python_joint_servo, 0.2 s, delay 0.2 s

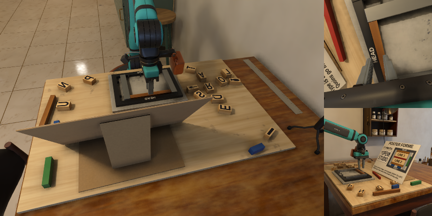R joints -14 -2 111 0 70 -94, 605 134 77, 1 1 -100, -95 -30 -1, 24. Camera 1215 202 593, -70 -2 -71, -6 100 3
arm.servo_j([-0.239, -0.039, 1.938, 0.005, 1.228, -1.635])
arm.gripper.move(0.024)

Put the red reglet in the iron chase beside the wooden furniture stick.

arm.servo_j([-0.151, 0.086, 1.787, 0.000, 1.266, -1.595])
arm.gripper.move(0.028)
